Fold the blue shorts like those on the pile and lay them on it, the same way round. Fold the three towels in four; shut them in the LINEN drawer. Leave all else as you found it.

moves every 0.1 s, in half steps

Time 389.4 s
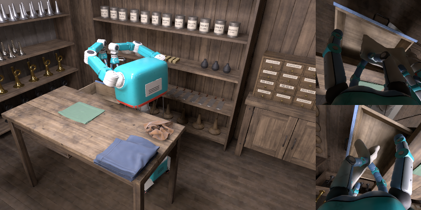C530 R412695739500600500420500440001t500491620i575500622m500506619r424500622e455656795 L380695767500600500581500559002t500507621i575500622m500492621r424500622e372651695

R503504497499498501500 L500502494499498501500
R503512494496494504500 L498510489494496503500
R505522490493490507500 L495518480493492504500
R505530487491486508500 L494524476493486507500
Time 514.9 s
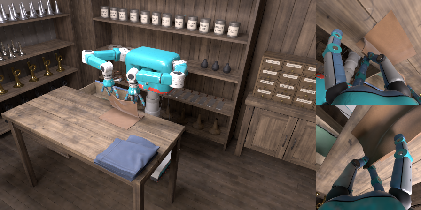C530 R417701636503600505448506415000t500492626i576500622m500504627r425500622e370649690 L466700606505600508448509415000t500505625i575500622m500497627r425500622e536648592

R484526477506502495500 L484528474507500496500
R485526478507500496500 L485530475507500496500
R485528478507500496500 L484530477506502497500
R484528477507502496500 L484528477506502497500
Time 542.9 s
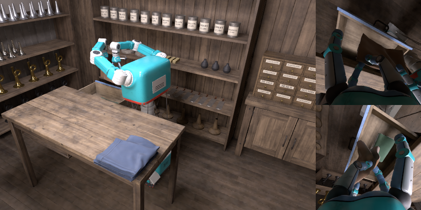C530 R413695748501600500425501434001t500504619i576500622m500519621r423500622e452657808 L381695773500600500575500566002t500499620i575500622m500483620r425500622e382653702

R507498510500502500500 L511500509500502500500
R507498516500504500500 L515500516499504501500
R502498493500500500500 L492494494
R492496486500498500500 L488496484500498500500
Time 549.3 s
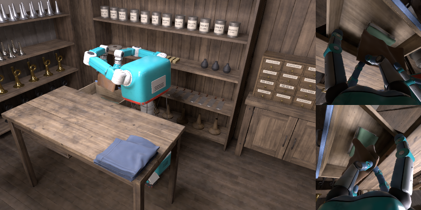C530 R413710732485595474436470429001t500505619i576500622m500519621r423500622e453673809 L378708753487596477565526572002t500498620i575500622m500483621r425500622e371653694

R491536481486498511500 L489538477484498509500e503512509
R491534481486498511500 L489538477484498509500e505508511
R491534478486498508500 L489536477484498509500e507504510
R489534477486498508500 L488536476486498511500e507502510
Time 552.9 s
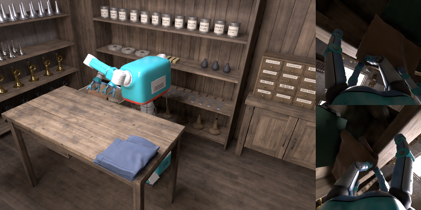C530 R397738702463568436452427451001t500506619i576500622m500520622r423500622e455710797 L361738722463568436549573549002t500497620i575500622m500482621r425500622e371660697

R502520484496502498500 L506520489
R503524492 L506524495497500500500
R504524502 L506524500499500499500
R507520510504500499500 L507520507503500497500
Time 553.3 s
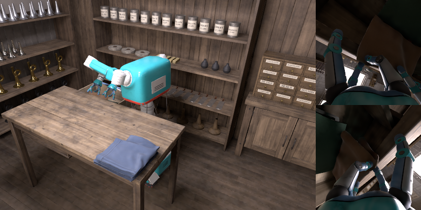C530 R397743701463567435451427452001t500506619i576500622m500520622r423500622e457713796 L362744721463567436549573547002t500497620i575500622m500482621r425500622e372664698

R511516514506500497500 L509516513506500497500
R512510519507500496500 L512510519509500497500
R515508522510500496500 L515506522510500496500
R515504522510498496500 L515504522510500496500
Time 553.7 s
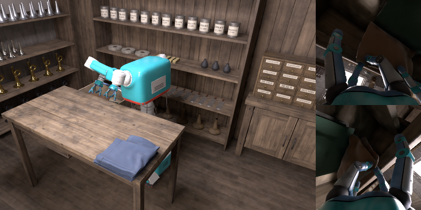C530 R400747705465571439449431448001t500506619i576500622m500520622r423500622e458713798 L364747725465571439551569552002t500497620i575500622m500482621r425500622e372666699

R515504522509498495500 L514506520510498496500t500481484
R513506523509500495500 L512506522510498496500
R514506520510500496500 L514506520509500495500
R514508520510498496500 L514508520509500495500
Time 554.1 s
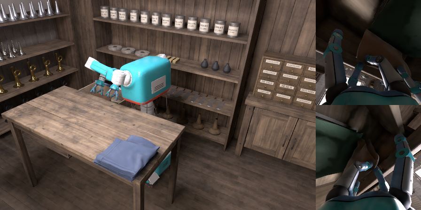C530 R402749710468577444447437444001t500506619i576500622m500520622r423500622e458711801 L367749729468577444553563557002t500498620i575500622m500482621r425500622e373667700

R514510520507498496500 L512512519507500496500
R514512520506500497500 L512512519507500499500
R514512520506500497500e507492510 L512512519507498499500
R512512519509498497500 L511512517507498496500
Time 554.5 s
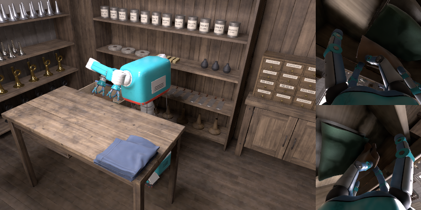C530 R405752715470580448446441440001t500505619i576500622m500520622r423500622e460710804 L369752734470580448554559560002t500498620i575500622m500482621r425500622e374670701

R511514517509498497500 L511514517507500496500
R512514519506500497500 L512514519506500497500
R514512520506500497500 L512512519507500499500
R514514520506498497500 L511512517507500499500
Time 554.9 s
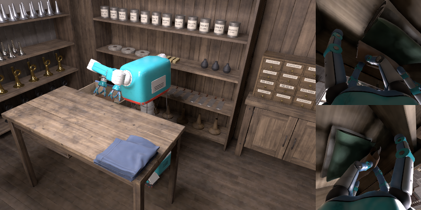C530 R407755719472583452445445437001t500505619i576500622m500520622r423500622e461709806 L372756738472583452555555563002t500498620i575500622m500482621r425500622e375672703

R512514519506498497500 L511514517506500497500
R511516517506500497500t500518485 L511516517504500496500
R512516516506500497500 L509516516506498497500
R512516516 L511516514
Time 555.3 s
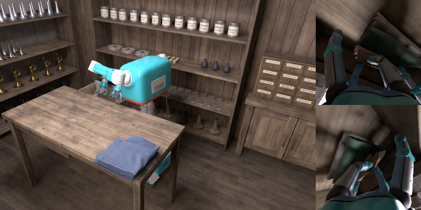C530 R410759723474586455444449434001t500505619i576500622m500520622r423500622e463709808 L374760742474586455556551566002t500498620i575500622m500482621r425500622e377676705

R511516517503500497500 L512516516504500499500
R511518517504500496500 L511516517
R509518516t500518484 L509516516504500499500
R511514514504500499500 L508514514504500499500
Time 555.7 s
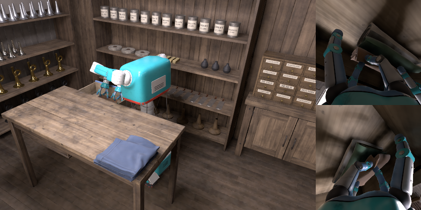C530 R412764727476587457443452433001t500505619i576500622m500520622r423500622e465710810 L376764746475587457556549567002t500498620i575500622m500482621r425500622e380679707

R509512513 L508512512
R507508510503500500500 L505508509501500499500
R504506507 L504504507501500499500
R503502503501500499500 L504500504
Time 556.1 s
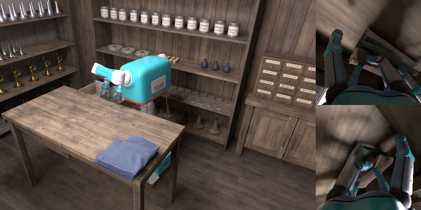C530 R413766730476588459443453432001t500505619i576500622m500520622r423500622e467711811 L377766748476588459557547567002t500498620i575500622m500482621r425500622e381682708

hold
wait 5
Rt500517485 Li501500500
R501496499t500506493i505500498m500476486r495500497 L500496500t500491492i506500497m500522487r494500497
R500494500t500484502i512500494m500494497r486500492 L500494500501500499500t500513501i514500492m500504498r488500494
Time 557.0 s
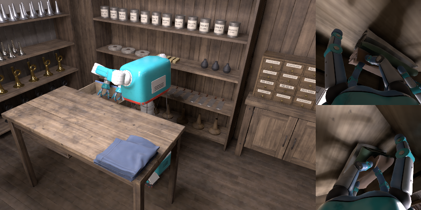C530 R413766730477588459443454432001t500505619i576500621m500520622r423500621e467711811 L377766748476588459557547567002t500498620i576500622m500482621r424500622e381682708

R501494501t500470504i516500491m500508501r486500491 L500494500t500529504i515500491m500490502r484500491
R500494503t500468503m500512502r489500493 L500494500503500500500t500527502i513500492m500486502r486500491
R501494501503500500500t500475501i509500494m500514502r494500495 L501494501t500524501i509500493m500485503r490500493
R501494501t500490500i503500498m500507501r495500496 L501494501t500509500i506500495m500493501r494500495
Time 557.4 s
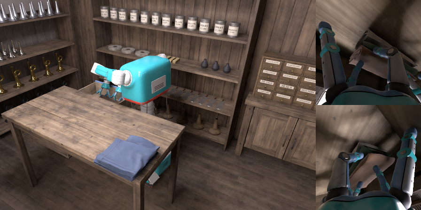C530 R413766730477589460443454432041t500472623i590500614m500527623r410500614e466710811 L377766749477589460557546568041t500527623i592500612m500473623r408500612e381681708

R500494500i504500497m500502500 L500494500i503500497r496500496
R501494501 L500494500501502499500t500499500i503500497
R501494501t500501500i504500496r497500497 L500494500i502500498r497500498
R500496500501500499500i505500495r497500497 L501494501t500499500i502500498r498500498
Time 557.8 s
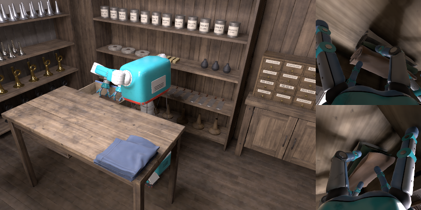C530 R413765731477589460443454432046t500470623i591500613m500530623r406500611e466709811 L377765749477589461558545568046t500530623i595500610m500470623r406500611e380681708

R500496500t500501500i506500495 L501494501r497500497
hold
Ri505500496 Lr499500499
hold
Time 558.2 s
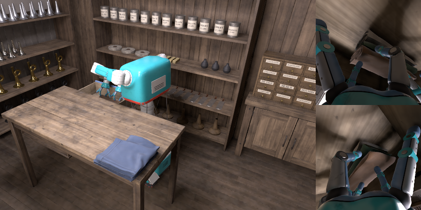C530 R412765731477589461442455432045t500471623i593500611m500530623r407500611e466709811 L377765749477589461558545568045t500529623i596500608m500470623r404500608e380681708

Ri504500496
R504496499
R503488500501500499500i505500495 L500488500501500499500
R501478501503500497500i507500494 L498478504504500499500
R500464500506500497500i506500494 L497464506506500497500
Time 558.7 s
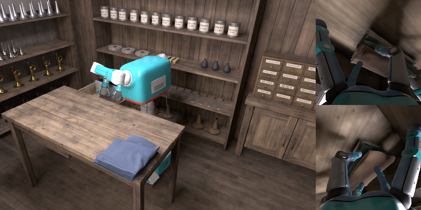C530 R413763731478590462442457431045t500471623i594500610m500530623r407500611e465708811 L376763750478590462558544569045t500529623i596500608m500470623r404500608e380679707

R501454501507502496500 L498454507507500496500
R501442501507502496500i507500493 L495444510509502495500
R501438501507502493500i505500495 L494440508510502493500
R503436500510502493500i502500498 L491436508510502493500
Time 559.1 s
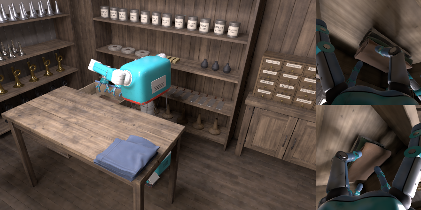C530 R413752732481592467440462430045t500471623i598500607m500530623r407500611e461700811 L375752752481593468561537571045t500529623i596500608m500470623r404500608e376671704

R503436497510502493500i500500501 L493436507509502495500
R504436496509502495500i499500501 L491436505507500493500
R506438495509502495500i499500501 L491436505507500493500
R506436495509502495500 L491436505509502495500
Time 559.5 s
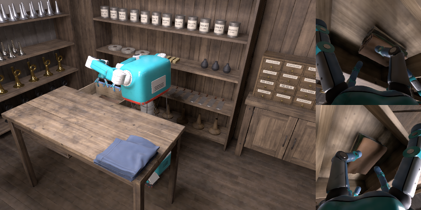C530 R414739731485595474437470428045t500471623i596500608m500530623r407500611e456690809 L373739754485595474563529572045t500529623i596500608m500470623r404500608e373663699

R504436493509502495500e478448485 L491436505509502495500
R506436495510500493500e478448482 L491436505509502495500
R504438493510500493500e481452482 L490436504509502495500
R506444495509502495500e485456484 L493442504509502495500
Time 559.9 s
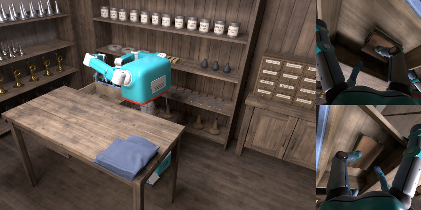C530 R415725730489598481435478427045t500471623i596500608m500530623r407500611e452680806 L371725755489597481565522573045t500529623i596500608m500470623r404500608e371656695

R504450496507502496500 L494450503507500496500
R503460497 L496460504506500497500
R503472497503500497500 L496472501504500499500
R501486499
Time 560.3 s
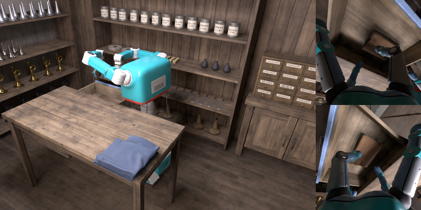C530 R416717730491598485434483427045t500471623i596500608m500530623r407500611e450673804 L370717756491598485566517573045t500529623i596500608m500470623r404500608e370652692

L501494499
hold
hold
hold
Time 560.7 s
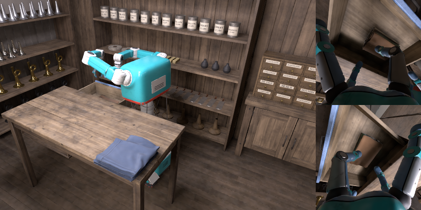C530 R416717730492599485434483427045t500471623i596500608m500530623r407500611e450673804 L370717756491599485566517573045t500529623i596500608m500470623r404500608e370652692

hold
hold
hold
R505500509497500503500t500504500m500496500 L500492492501498499500
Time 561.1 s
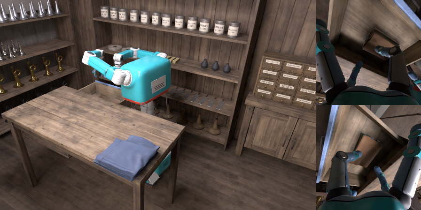C530 R416717730492598485434483427045t500471623i596500608m500530623r407500611e450673804 L370717756491599485566517573045t500529623i596500608m500470623r404500608e370652692

R511502523494498505500 L498488483501494499500
R517506539490494510500t500504500m500496500 L495482472503490500500
R523508547487492512500t500504500m500495500 L493478463503488500500
R528510559484490515500t500504500 L490474454504484499500
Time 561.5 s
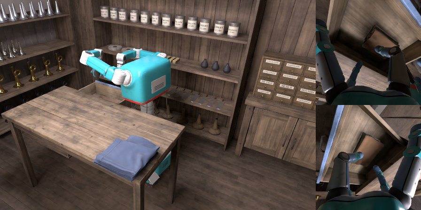C530 R419718737486596477438474426036t500475623i596500608m500525623r406500611e458677814 L369714750492599487561515578045t500529623i596500608m500470623r404500608e367650686

R530512567483490516500t500504500m500495500 L489472450504482499500
R533514570480490516500t500504500m500495500 L489470447504482499500e486474444
R532516569480488516500t500504500m500495500 L490470446503480500500
R530516570480488516500t500504500m500495500 L489470444503480500500
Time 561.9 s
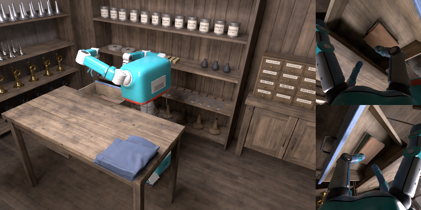C530 R425722752477590462449456426026t500480623i596500608m500520623r406500611e479686830 L366708739495599489550512586045t500529623i596500608m500470623r404500608e364644673

R529518569480490516500t500504500m500495500 L488470446504482499500
R526528563480492516500t500504500m500495500 L488470446504482499500
R522538556478494518500t500504500m500495500 L490470446504480499500
R516550546475498518500t500504500m500495500 L489470444504480499500
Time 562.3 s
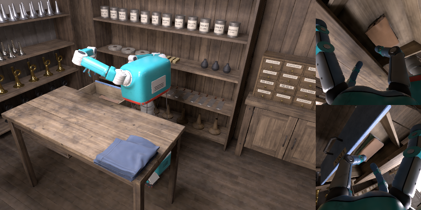C530 R430728766469579447460439432016t500485623i596500608m500515623r406500611e505694837 L363702728497600492537509593045t500529623i596500608m500470623r404500608e362641660

R510558537474500516500t500504500m500495500 L489470447504482499500
R507560534474500516500t500504500m500495500 L488470446504482499500
R506562533474500516500t500504501m500495500 L488470446504482499500
R503566527473500518500t500504501m500494500 L490470446503482500500
